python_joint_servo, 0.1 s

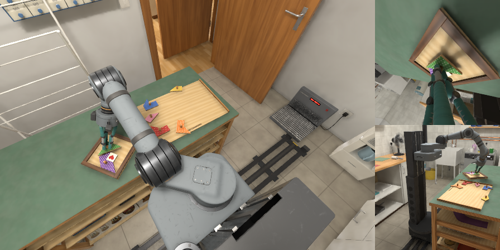R joints -42 40 67 77 17 69 -71, 538 268 63, -27 49 -83, 40 -72 -56, 17. Torso joints 859. Base. Camera -2 130 839, 45 -30 -84, -56 -83 0
arm.servo_j([-0.740, 0.701, 1.169, 1.349, 0.299, 1.198, -1.239])
arm.gripper.move(0.017)
torso.move(0.859)
base.move(0.000, 0.000, 0.000)

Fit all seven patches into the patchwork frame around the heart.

arm.servo_j([-0.717, 0.675, 1.190, 1.315, 0.283, 1.226, -1.227])
arm.gripper.move(0.013)
